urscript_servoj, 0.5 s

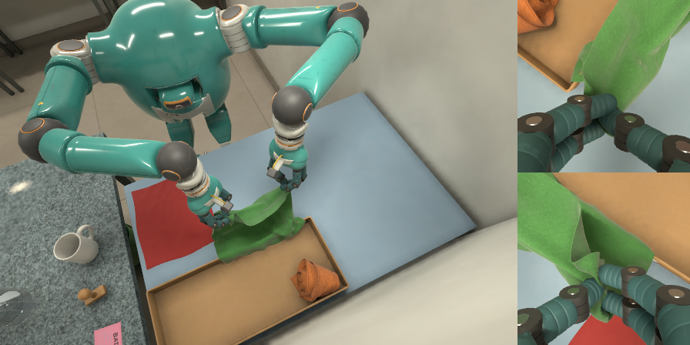R joints 123 32 -77 73 -86 81 -67, 582 65 195, 20 15 -97, 70 -71 3, 0, tips 0 -9 146, 12 4 147, -12 4 147. L joints 120 79 -79 101 -79 84 -87, 551 240 229, 21 -7 -98, -72 -69 -10, 0, tips 0 5 144, 12 2 144, -12 -5 147. Torso joints 404. Base. Camera 804 137 833, -44 7 -89, 25 97 -5
servoj([2.1486, 0.5635, -1.3382, 1.2723, -1.5020, 1.4131, -1.1639]) # right
rq_move(255) # right
set_thumb([0.000, -0.009, 0.146]) # right
set_index([0.012, 0.004, 0.147]) # right
set_middle([-0.012, 0.004, 0.147]) # right
servoj([2.0975, 1.3704, -1.3808, 1.7568, -1.3784, 1.4578, -1.5228]) # left
rq_move(255) # left
set_thumb([0.000, 0.005, 0.144]) # left
set_index([0.012, 0.002, 0.144]) # left
set_middle([-0.012, -0.005, 0.147]) # left
set_torso([0.404])
set_base([0.000, 0.000, 0.0000])

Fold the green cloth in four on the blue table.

servoj([2.1083, 0.5540, -1.3367, 1.3905, -1.4535, 1.4362, -1.0475]) # right
rq_move(254) # right
set_thumb([0.000, 0.009, 0.137]) # right
set_index([0.012, -0.010, 0.140]) # right
set_middle([-0.012, -0.010, 0.140]) # right
servoj([2.0335, 1.4684, -1.3775, 1.9078, -1.3112, 1.4514, -1.4242]) # left
set_thumb([0.000, -0.010, 0.136]) # left
set_index([0.012, 0.010, 0.140]) # left
set_middle([-0.012, 0.009, 0.140]) # left
set_base([0.000, 0.000, 0.0002])
